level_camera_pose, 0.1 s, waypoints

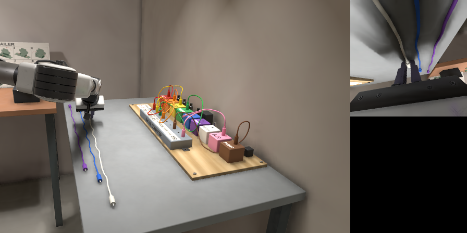R -356 422 1149, -24 76 60, -93 0 -37, 11. Base. Camera 443, 2 33 94, 100 -6 0
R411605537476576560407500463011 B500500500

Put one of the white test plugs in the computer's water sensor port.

R414596536476576560407500463000 B500501500
